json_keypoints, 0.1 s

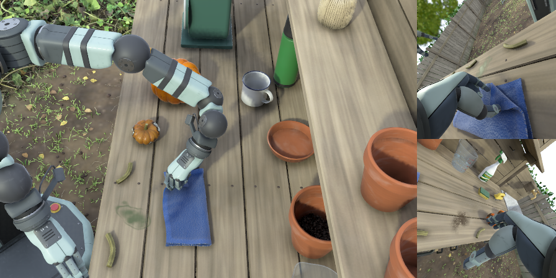R 581 2 1072, 0 0 -100, 100 0 0, 81, tips 13 -10 103, 18 89 104, 3 90 105, -11 90 102. L 516 352 913, 0 -2 -100, 6 100 -2, 22, tips 13 -16 104, 13 -64 105, 5 -36 62, -9 -34 56. Camera 1013 -95 1909, -43 47 -77, 71 71 5
{"right": {"points": [580.8, 2.4, 1192.2, 530.2, 2.1, 1072.3, 630.8, 2.1, 1072.1], "thumb": [12.5, -10.3, 103.3], "index": [17.8, 89.0, 104.3], "middle": [3.3, 89.6, 105.3], "ring": [-10.6, 89.9, 102.2]}, "left": {"points": [515.9, 354.1, 1033.4, 516.9, 372.9, 913.1, 514.5, 331.4, 913.8], "thumb": [12.6, -15.7, 104.3], "index": [12.9, -63.5, 105.0], "middle": [5.1, -36.3, 62.2], "ring": [-8.6, -33.5, 55.6]}}

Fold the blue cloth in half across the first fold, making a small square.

{"right": {"points": [580.7, 2.4, 1192.3, 530.2, 2.3, 1072.3, 630.8, 2.3, 1072.2]}, "left": {"points": [515.7, 354.4, 1050.5, 517.1, 372.9, 930.2, 514.9, 332.0, 930.9], "thumb": [12.5, -16.0, 104.3], "index": [12.8, -63.0, 105.0], "middle": [5.1, -36.6, 62.1], "ring": [-8.6, -33.4, 55.3]}}
